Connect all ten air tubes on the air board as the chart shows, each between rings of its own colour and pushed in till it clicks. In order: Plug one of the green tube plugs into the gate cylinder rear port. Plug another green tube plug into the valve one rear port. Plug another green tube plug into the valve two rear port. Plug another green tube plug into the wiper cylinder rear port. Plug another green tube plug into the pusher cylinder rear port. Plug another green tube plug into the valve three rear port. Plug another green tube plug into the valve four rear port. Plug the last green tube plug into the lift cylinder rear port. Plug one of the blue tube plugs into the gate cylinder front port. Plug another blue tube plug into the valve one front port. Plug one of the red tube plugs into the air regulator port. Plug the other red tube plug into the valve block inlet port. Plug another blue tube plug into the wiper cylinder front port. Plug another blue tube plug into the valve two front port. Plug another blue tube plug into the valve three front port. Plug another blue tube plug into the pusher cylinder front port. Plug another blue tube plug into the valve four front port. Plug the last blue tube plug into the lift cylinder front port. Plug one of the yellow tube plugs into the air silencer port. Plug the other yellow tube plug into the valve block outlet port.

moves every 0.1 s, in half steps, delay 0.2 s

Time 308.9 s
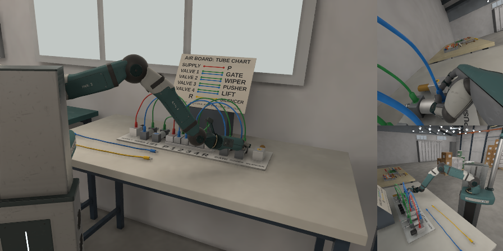C517 R560612541549545574585494447008t518531605i518562608m507545562e452527498

R461476465500504500500m500499508
R450474463m500499507
R434468458497502501500m499500505
R424464452488500500500
R427466447467494501500
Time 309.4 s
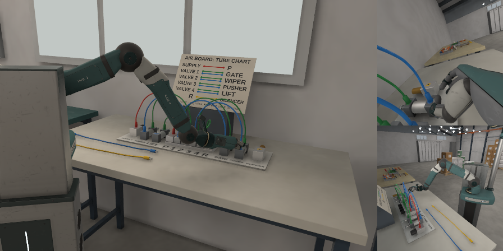C517 R549606531552545573583494444008t518530606i518564608m507543571e447513494

R434472446446486500500m500500501
R439480447436482501500
R439488447435478503500
R438498448435476503500
R438506448437474504500
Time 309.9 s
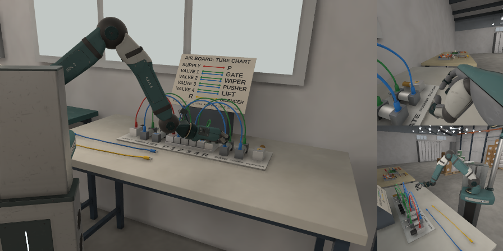C517 R528599514545574550588472463008t518530606i518565608m506543574e434495486

R438518448438474507500
R439526447438472507500
R439532447439470508500
R440534448443470510500
R450530456451472508500
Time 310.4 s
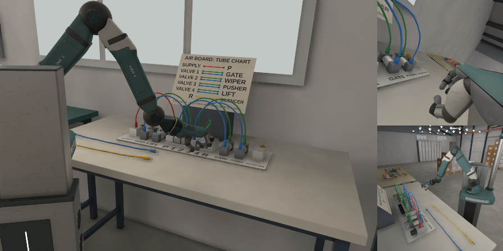C517 R512604499534593514594465502008t518530606i518565608m506543574e425488482

R462520466464478506500
R479510480479488504500
R493504491
hold
R500500500
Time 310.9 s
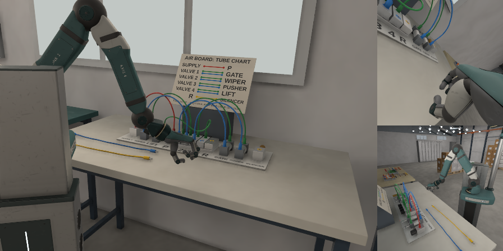C517 R502610489529595488592475530008t518530606i518565608m506543574e424487480

hold
B492500507
B478500520
B463499533
R500500496 B452498542
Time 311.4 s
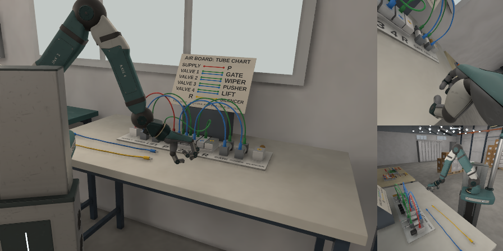C517 R502610489530595489591476533008t518530606i518565608m506543574e424487477

B445498548
B445498548
B449498545
B458499538
B470499527
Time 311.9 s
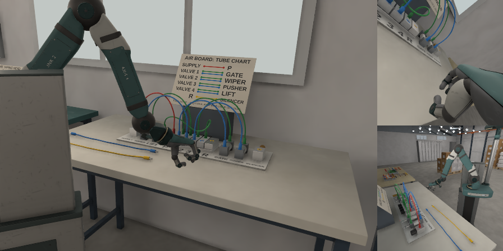C517 R504610483531595494585475547008t518530606i518565608m506543574e429487458

B486500513
R501500503 B502500505
B517500506
B530500513
B542501519
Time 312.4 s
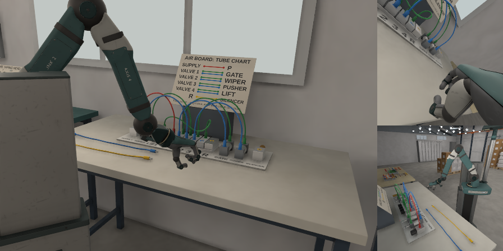C517 R502610486531595496582476552008t518530606i518565608m506543574e429487455

B551501524
R496500502 B558501525
B562502526
B562502527
B560502525
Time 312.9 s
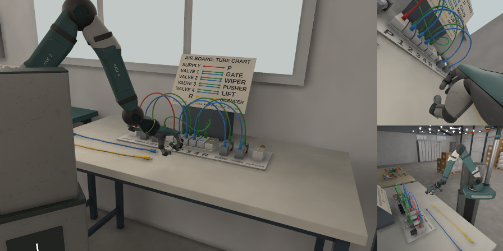C517 R483610518532595498577476559008t518530606i518565608m506543574e413487483

B555501522
B547501518
R501500498 B536501515
B523500510
B510500503
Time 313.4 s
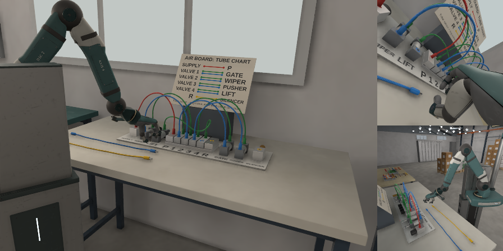C517 R462610550532595501572476565008t518530606i518565608m506543574e395487509

hold
hold
hold
hold
R500504500492492498500
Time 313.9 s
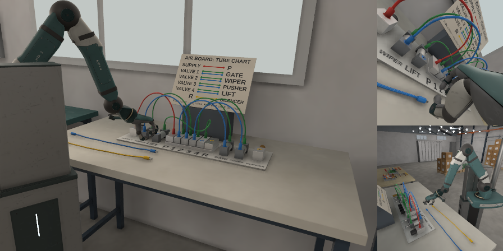C517 R460610552532595501572476565008t518530606i518565608m506543574e393487511

R502508501481484496500
R501514503474476493500
R501520503470472491500
R501528503467470492500
R501534503469470493500
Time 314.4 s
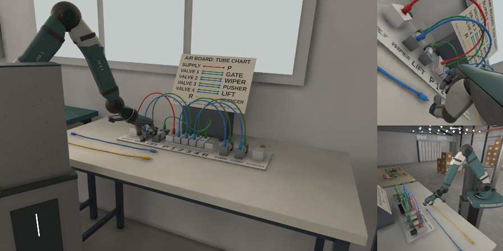C517 R461614552538592488557488582008t518530606i518565608m506543574e394488512

R499532502475476494500
R499526502484484495500
R499514502492492498500
hold
hold
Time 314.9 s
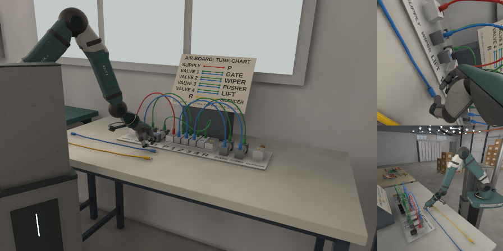C517 R461620552544587479542500591008t518530606i518565608m506543574e398492516

R509516505500500500500
R516530508
R515536507
R505532503
R500518500
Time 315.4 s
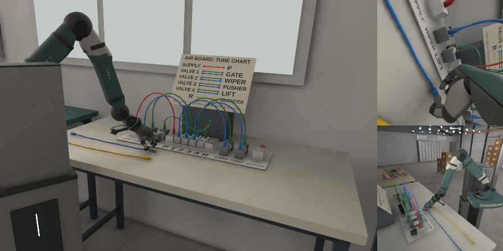C517 R463626553544587479542500591008t518530606i518565608m506543574e402496518

hold
Rt500499500
hold
Rt500504501i500496501
hold
Rt500504500i500496500
Rt500502500i501495500
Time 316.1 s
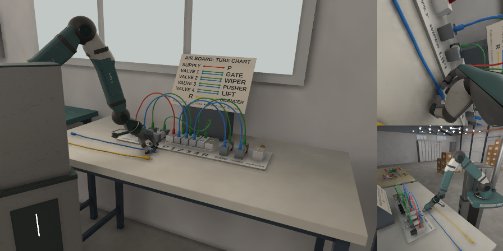C517 R463628553545587479542500591004t518533607i518562608m506543574e403498519

Ri501495500
Rt500499499i500498499
Rt501507495i501493495m500500498
Rt502514492i503487492m500500497
Rm500500497
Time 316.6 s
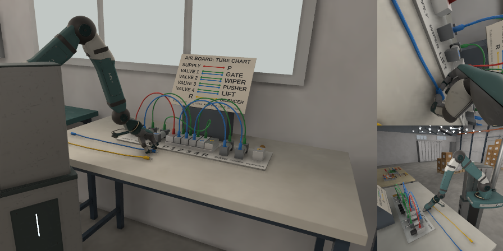C517 R463628553544587479542500591001t518534605i519559607m506543573e404498519

Rt501511495i500488495m500500497
Rt502513494i495489494m500500497
Rt504514493i497487493m500500497
Rt504516492i502485491m500500497
R501502498t503516491m500500497
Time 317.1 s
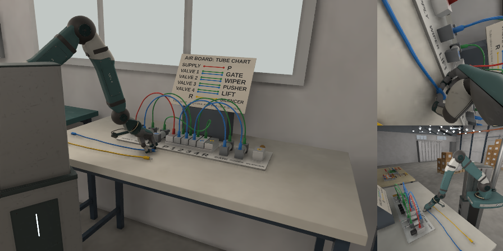C517 R463628553544587480542500591000t518535605i518558607m506543568e403498519

Rm500500497
Rm500500497
R501498498
R501486498m500501498
R501470498502502501500t502513493i503487492
R492458493508508502500t502509496i502490495
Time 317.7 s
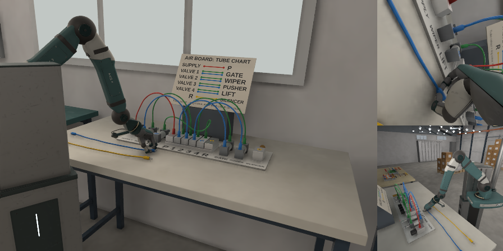C517 R463627553544587479542500591000t518535605i518558607m506544563e403497519

R486454489514514504500t501506498i501494497m500501499
R477460484520520505500
R470466480526526507500t501506497
R465470477533530508500i501493496
R463472476535532507500
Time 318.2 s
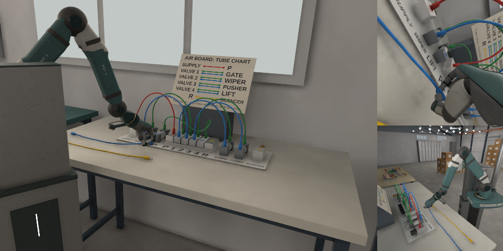C517 R458616550538592487556489582002t518535606i518558608m506545562e395489513

R465474477533528508500t501508496i502492495m500500501
R472480481526522507500t501510495i502490494
R486490489514512504500t501511495
Rt501506497i501493496
hold
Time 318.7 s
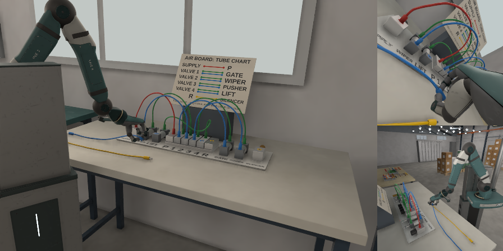C517 R450610546532595503573474563002t518535606i518558607m506545563e389484508

hold
B499500500
B493500501
B483500501
B473500502
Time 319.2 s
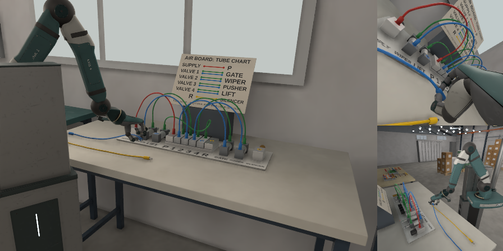C517 R450610545532595503573474563002t518535606i518558607m506545563e390484508

B463500503
B454500504
B446500505
B440500505
B436500506
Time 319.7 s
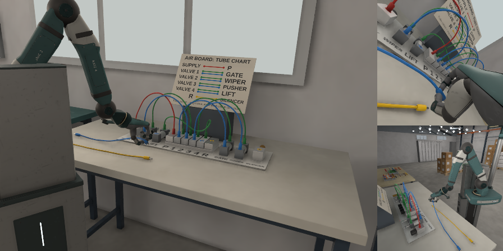C517 R463610529531595503572474564002t518535606i518558607m506545563e403484491

B434500506
B433499507
B433499507
B436500504
B441500503
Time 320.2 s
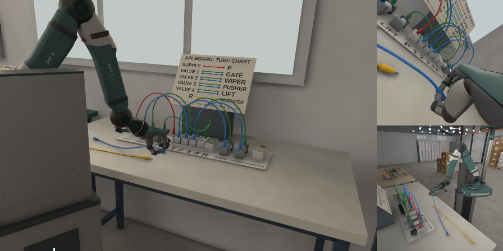C517 R483610503531595504571474566002t518535606i518558607m506545563e424484463

B447500505
B454500505
B462500503
B472500503
B483500502
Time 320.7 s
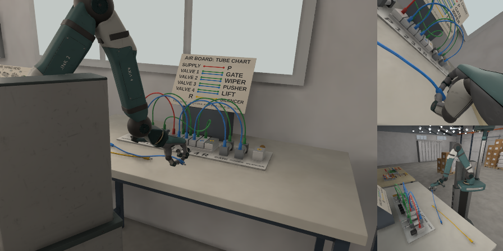C517 R499610484531595505570474566002t518535606i518558607m506545563e441484442

B493500501
hold
hold
hold
R483482513513506506500
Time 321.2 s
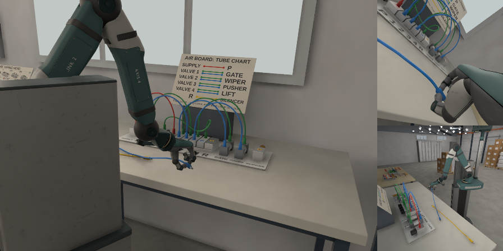C517 R502610480531595505570474567002t518535606i518558607m506545563e444484439

R465462530526512511500
R455450548539516517500
R456450562546518521500
R472462577548518524500t500507497
R492474591550518525500t501509496i502491494
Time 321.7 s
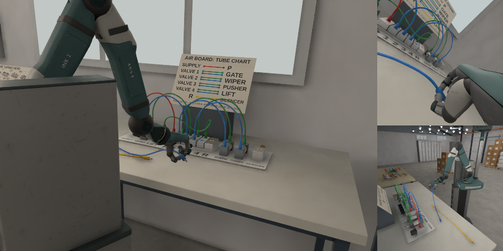C517 R495602488524594523578467553002t518535606i518558607m506545563e435480437

R506484599549518527500t501511495i502489493
R515492603550518530500t502513494i503487492
R522498604549518532500t502514493i503486491
R527502607547516531500t502516492i504485490
R532504610547516531500
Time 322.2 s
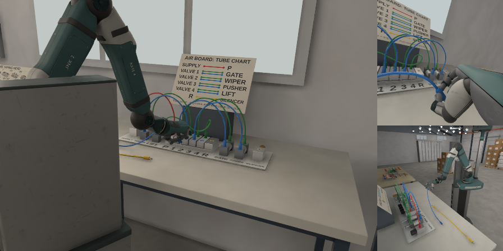C517 R495596514508579561593472523001t518535606i518558607m506545563e439486448

R536506610544514531500t502517491i504483489
R538512607539512528500
R541518602532510524500
R548524592521506515500
R552530580509502508500
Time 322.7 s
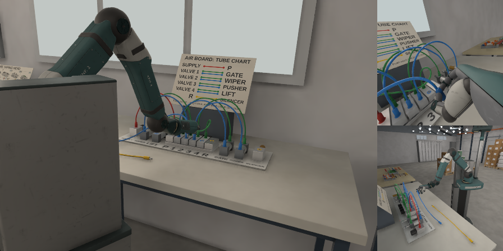C517 R503597545499550586600495504001t519535606i518558607m506545563e448501464

R550530568503500502500
R548528557
R538522542
R528514526
R517506510t501516491i503484491
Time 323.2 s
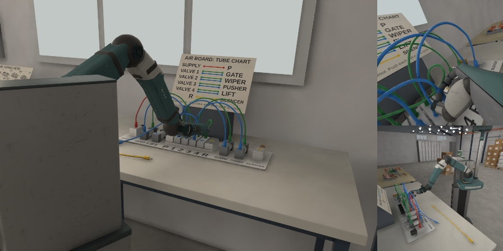C517 R516604565498544590600501502001t518536606i518558607m506545563e454516474

Rt501514492i503486492m500500499
Rt501510495i502489494
Rt501508497i501491496
R500500500
Rt501508496
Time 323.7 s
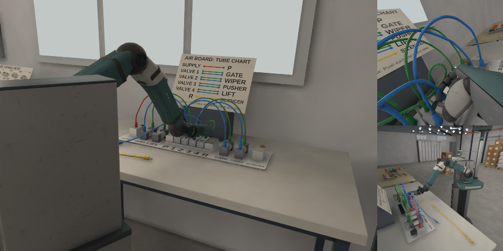C517 R518606568498544590600500502001t517535606i518558608m506545562e455518474

hold
hold
hold
hold
hold
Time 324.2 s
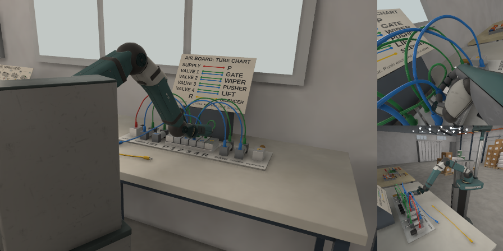C517 R518606568498544590600500502001t517535606i518558608m506545562e455518474

R501506498
R502510497
R502516497
R501518498500500500500i502491495m500500501
R502514497
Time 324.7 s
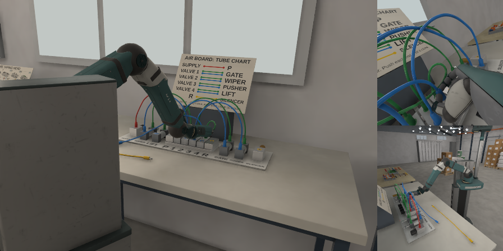C517 R519608567498544590600500502001t517535606i518558608m506545562e455519475

R501510494
R499508490
R499506490500502500500t501510495i501490494
R499506495500500500500t501512494i502488493
R500506500t502514493i503487492
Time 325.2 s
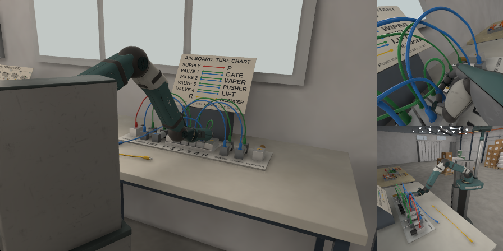C517 R519610566499544590600500501002t518535606i519558608m506545563e456521475

Rt502516492i503485491
Rt502517491i503484490
R498504499t502519489i504482488
hold
hold
